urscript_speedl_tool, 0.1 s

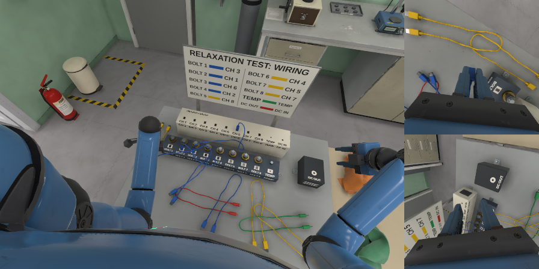R 494 627 310, -9 86 50, 9 51 -86, 40. L -220 785 383, -16 99 -6, -6 5 100, 15. Base. Head 16 58. Camera 1750, 0 84 54, 100 0 0

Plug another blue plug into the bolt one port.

speedl(in_tool([0.000, 0.000, 0.000, 0.00, 0.00, 0.00]), a=5) # right
rq_move(147) # right
speedl(in_tool([0.000, 0.000, 0.000, 0.00, 0.00, 0.00]), a=5) # left
rq_move(255) # left
set_base([0.000, 0.000, 0.00])
set_head([0.00, 0.00])
